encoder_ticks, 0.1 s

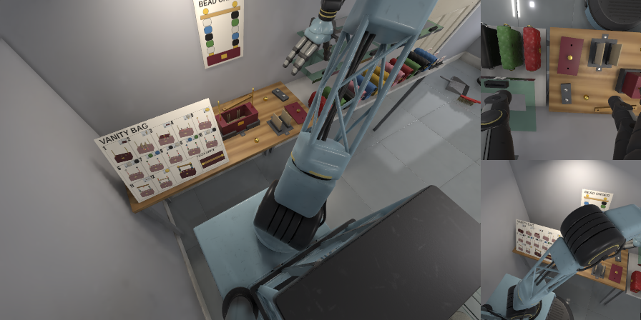R joints 58 31 18 88 -10 63 -128, 560 -508 267, 0 0 -100, 0 100 0, 152, tips 0 -93 176, 30 121 160, 0 90 178, -30 121 160. Torso joints 464. Camera -1 170 799, 44 -25 -86, -49 -87 0
2712,2396,2258,3048,1930,2767,596,152,0,-93,176,30,121,160,0,90,178,-30,121,160,464

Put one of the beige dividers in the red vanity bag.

2712,2396,2258,3049,1930,2766,597,152,0,-92,176,30,125,157,0,89,178,-30,125,157,464
